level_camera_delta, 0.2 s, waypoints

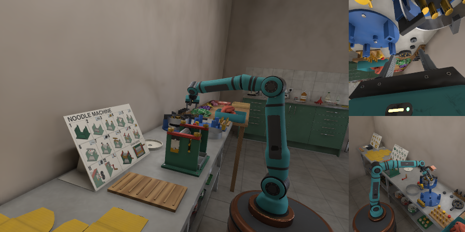R 166 270 1663, 4 75 66, -100 0 6, 62. Base. Camera 455, 2 21 98, 100 -8 0

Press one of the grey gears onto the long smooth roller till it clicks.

R500500499500500500500 B496444500
